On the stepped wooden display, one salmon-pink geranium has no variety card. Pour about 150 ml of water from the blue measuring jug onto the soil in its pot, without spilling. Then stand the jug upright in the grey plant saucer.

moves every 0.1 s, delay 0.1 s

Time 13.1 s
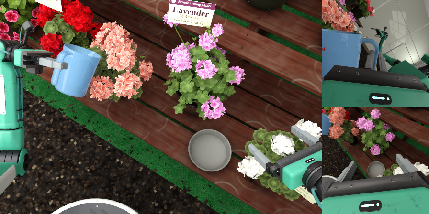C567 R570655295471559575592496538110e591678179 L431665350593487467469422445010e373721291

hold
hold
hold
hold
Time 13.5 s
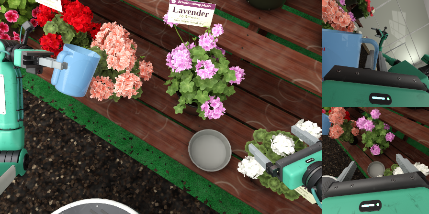C567 R570655295471559575592496538110e591678179 L431665350593487467469422445010e373721291

hold
hold
L502495500499500501500
L504492501498500503500
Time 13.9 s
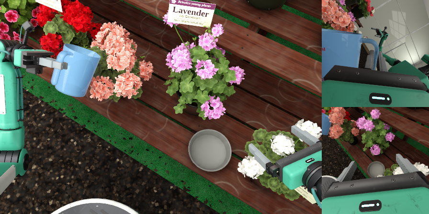C567 R570655295471559575592496538110e591678179 L431664350593487467470422446010e373721291

L504492502497500503500
L502495503497500502500
L502497503497500501500
L501496502498500501500
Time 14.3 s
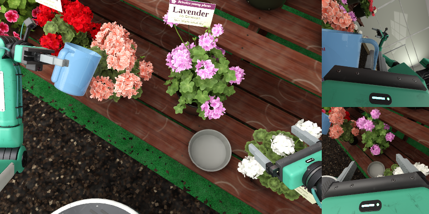C567 R570655295471559575592496538110e591678179 L432663352594489467473418450010e372720293

L501496501
L500497500499500500500
L500498500
L500498500e504501501
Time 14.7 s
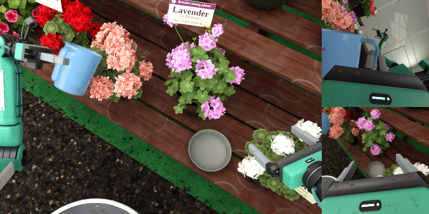C567 R570655295471559575592496538110e591678179 L433662352594489467473417451010e372719294

Le504500502
L500498499500500500500
L500498499
hold
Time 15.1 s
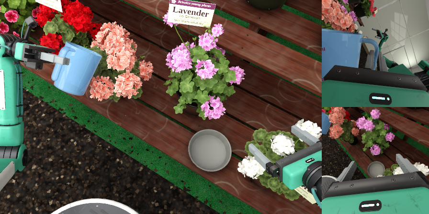C567 R570655295471559575592496538110e591678179 L433662352594490467474417452010e373719294

hold
L500497500500500500500
hold
hold
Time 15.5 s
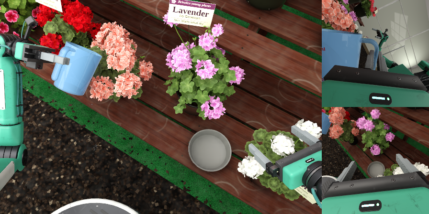C567 R570655295471559575592496538110e591678179 L433662352594490467474416452010e373719295

hold
L500498499500500500500
hold
hold
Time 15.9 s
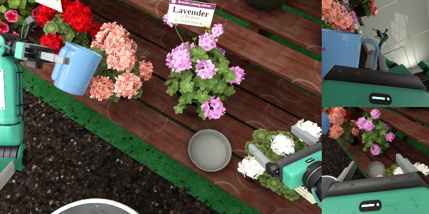C567 R570655295471559575592496538110e591678179 L433662352594490467474416452010e372719295

hold
L500498500
L500498500500500500500
hold
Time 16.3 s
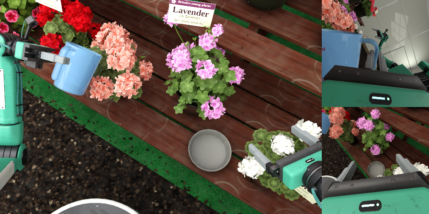C567 R570655295471559575592496538110e591678179 L433662353594490467474416452010e372719295

L500498499
hold
L500498499499500500500
hold
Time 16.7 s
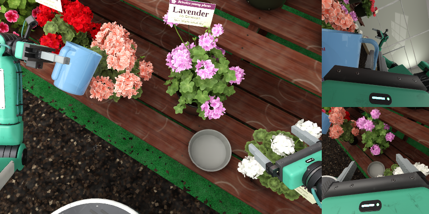C567 R570655295471559575592496538110e591678179 L433662353594490467475415453010e372719295

L500498500
hold
hold
hold
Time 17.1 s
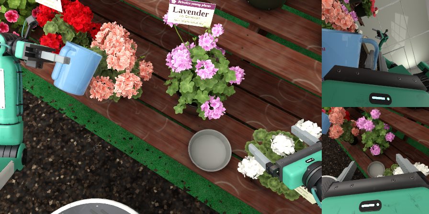C567 R570655295471559575592496538110e591678179 L433662353594490467475415453010e372719295

hold
L500497500
L500497500500500500500
hold
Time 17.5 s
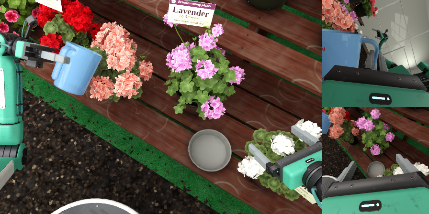C567 R570655295471559575592496538110e591678179 L433661353594490467475415453010e372718295

hold
hold
hold
hold
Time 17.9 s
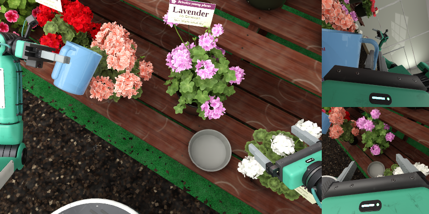C567 R570655295471559575592496538110e591678179 L433661353594490467475415454010e372718295

hold
L500498500500500500500
hold
hold
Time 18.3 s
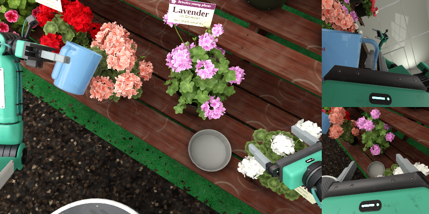C567 R570655295471559575592496538110e591678179 L433661353594491467475415454010e372718296

L500498499499500500500
hold
hold
L500498500
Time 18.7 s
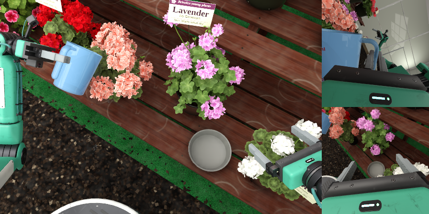C567 R570655295471559575592496538110e591678179 L433661353594490467476414455010e372718295

hold
hold
L500498499
hold
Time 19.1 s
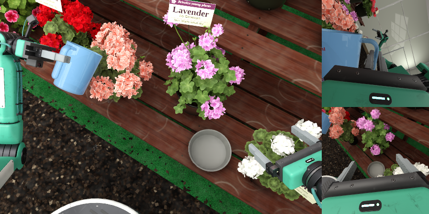C567 R570655295471559575592496538110e591678179 L433661353594490467476414455010e372718296

L500498500500500500500
hold
hold
L500497499500500500500
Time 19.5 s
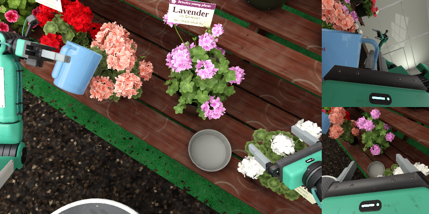C567 R570655295471559575592496538110e591678179 L433661354594491467476414455010e372718296

hold
hold
L500498500499500500500
hold
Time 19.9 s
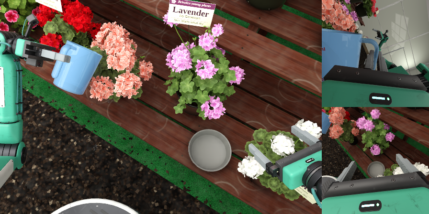C567 R570655295471559575592496538110e591678179 L434661354594491467476414456010e372718296

hold
hold
L501498499
hold
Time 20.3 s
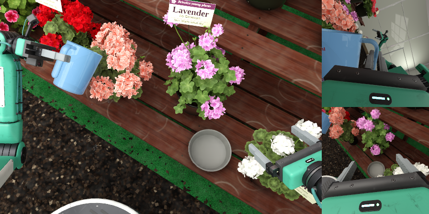C567 R570655295471559575592496538110e591678179 L434661354594491468476413456010e372718296

L500498500500500500500
hold
hold
L500498499500500500500
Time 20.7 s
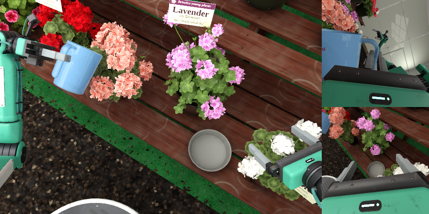C567 R570655295471559575592496538110e591678179 L434661354594491468477413456010e372718296

hold
hold
L500498500500500500500
hold
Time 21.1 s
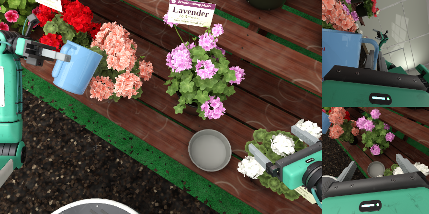C567 R570655295471559575592496538110e591678179 L434661354594491468477413457010e372718297

hold
L500498499499500500500
hold
L500498500
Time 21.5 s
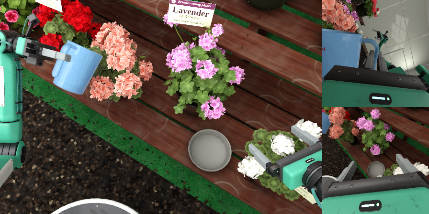C567 R570655295471559575592496538110e591678179 L434661354594491468477412458010e371717297

hold
hold
L500498499
hold
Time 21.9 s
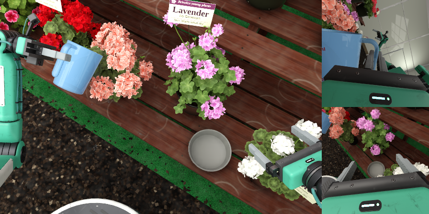C567 R570655295471559575592496538110e591678179 L434661355594491468477412458010e372717297

L501498499500500500500
hold
hold
L499498500
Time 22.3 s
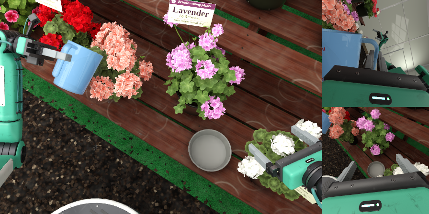C567 R570655295471559575592496538110e591678179 L434661355594491468478412458010e372717297

hold
hold
L500498499
hold
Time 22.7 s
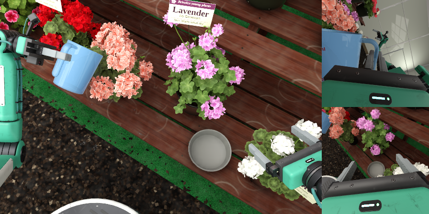C567 R570655295471559575592496538110e591678179 L434660355594491468478412458010e371717297

hold
hold
L500498499499500500500
hold
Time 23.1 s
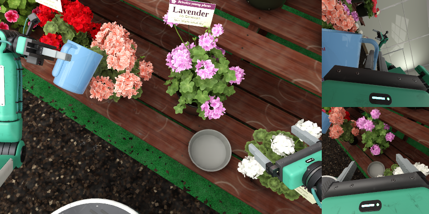C567 R570655295471559575592496538110e591678179 L434660355594491468478412458010e371717297

L500498500
hold
hold
hold
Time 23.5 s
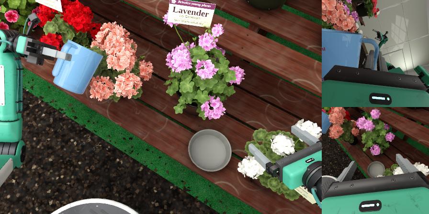C567 R570655295471559575592496538110e591678179 L434660355594491468478412459010e371717297

hold
L500498500500500500500
hold
L500498499499500500500
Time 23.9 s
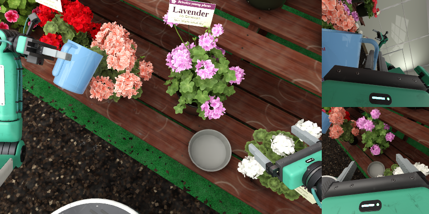C567 R570655295471559575592496538110e591678179 L435660355594491468478412459010e371717297

L500498499
hold
L500498500
L500498500
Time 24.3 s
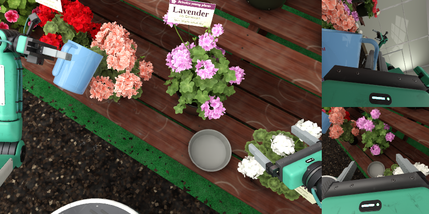C567 R570655295471559575592496538110e591678179 L435660355594491468478411460010e371717297

hold
L500498500500500501500
hold
hold
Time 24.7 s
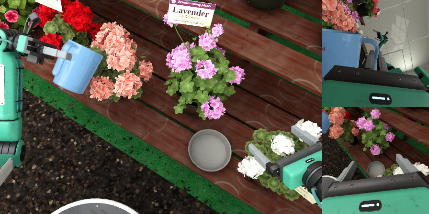C567 R570655295471559575592496538110e591678179 L435660355594492468479411460010e371716298

L500498500
L500497500499499500500
hold
hold
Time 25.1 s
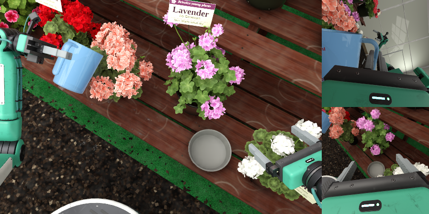C567 R570655295471559575592496538110e591678179 L435660356595492469480410461010e371716298

hold
L500498500
hold
L500498500499500500500
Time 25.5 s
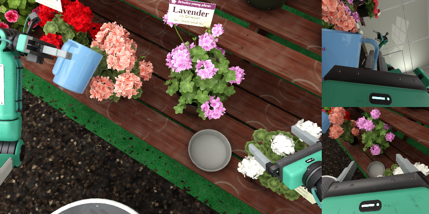C567 R570655295471559575592496538110e591678179 L435660356595492469479410461010e371716298

hold
hold
hold
L500498500
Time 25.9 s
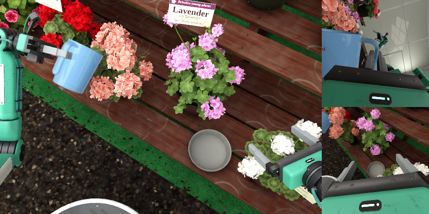C567 R570655295471559575592496538110e591678179 L435660356595492469480410462010e371716298

L499500497502500499500
L495505489509501495500e507508491
L491508483514501492500e509513485
L492508484514500492500
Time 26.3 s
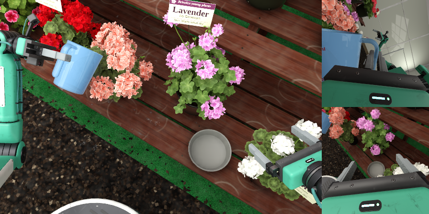C567 R570655295471559575592496538110e591678179 L433662352594490467474416452010e373719295

L494506489510500494500
L497502494505501497500
hold
hold
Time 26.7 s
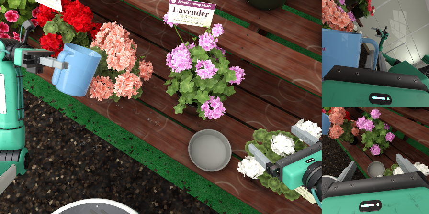C567 R570655295471559575592496538110e591678179 L432664350593488466470422445010e374721292

hold
hold
hold
hold
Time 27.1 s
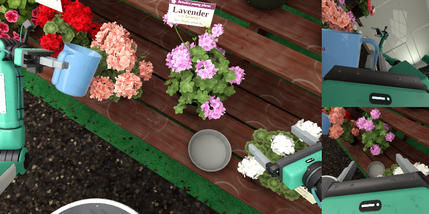C567 R570655295471559575592496538110e591678179 L432664350593488466470422445010e374721292

hold
hold
hold
hold
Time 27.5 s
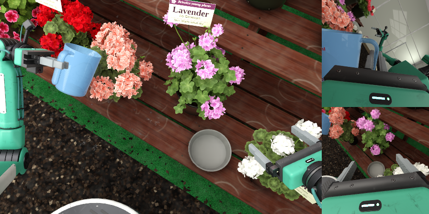C567 R570655295471559575592496538110e591678179 L432664350593488466470422445010e374721292

hold
hold
hold
hold
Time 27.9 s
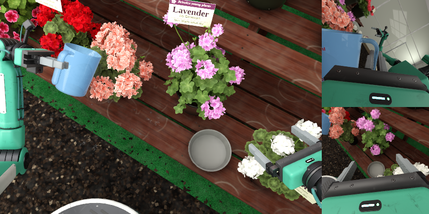C567 R570655295471559575592496538110e591678179 L432664350593488466470422445010e374721292

hold
hold
hold
hold
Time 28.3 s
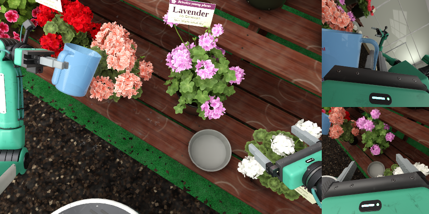C567 R570655295471559575592496538110e591678179 L432664350593488466470422445010e374721292

hold
hold
hold
hold
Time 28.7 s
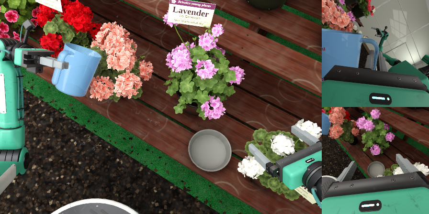C567 R570655295471559575592496538110e591678179 L432664350593488466470422445010e374721292

hold
hold
hold
hold
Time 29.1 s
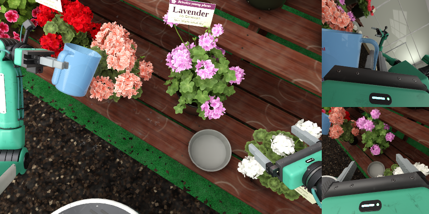C567 R570655295471559575592496538110e591678179 L432664350593488466470422445010e374721292

L499494499502500499500
L498488498
L496477497503500498500
L495467497505499497500
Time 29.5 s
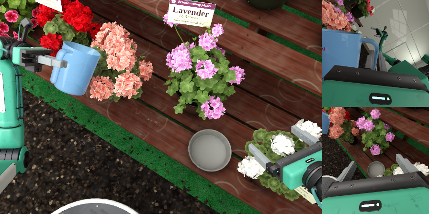C567 R570655295471559575592496538110e591678179 L431661349593488466470423443010e374721293

L494456497507499496500e504487520
L494449495508500495500e506484524
L499447491509500495500e509483525
L507450487510499494500e512485522
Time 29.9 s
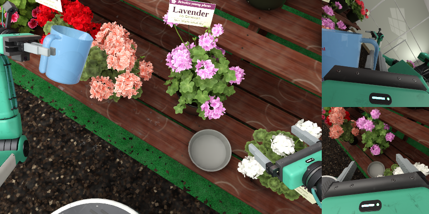C567 R570655295471559575592496538110e591678179 L429640347593487465466433435010e375714303

L523465480510498494500e519495511
L537482475509498495500e525505499
L544494472508497496500e528511491
L546500472507497496500e527513488
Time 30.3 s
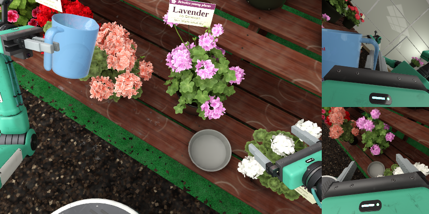C567 R570655295471559575592496538110e591678179 L443630338593485466464445425010e384714305

L546503471507497497500e527513486
L546503472507497497500e527511486
L546503472508497497500e528510485
L546503472508497497500e528510484
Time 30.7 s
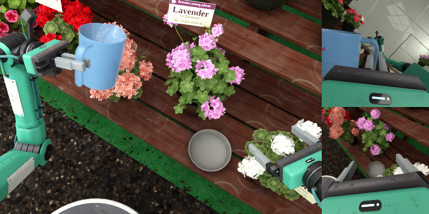C567 R570655295471559575592496538110e591678179 L463631326594484469465454418010e396719299

L546503472507497497500e527509484
L547503472507497497500e527508483
L547504472508497497500e527507482
L546504472508497497500e527506481
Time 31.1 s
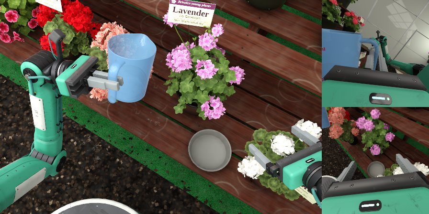C567 R571655294471559575592496538110e591678179 L483633315594483471467465412010e408722292

L545508473507497497500e525507478
L545512473507497497500e522508475
L543519474507497497500e517510470
L541525475508497498500e512511467
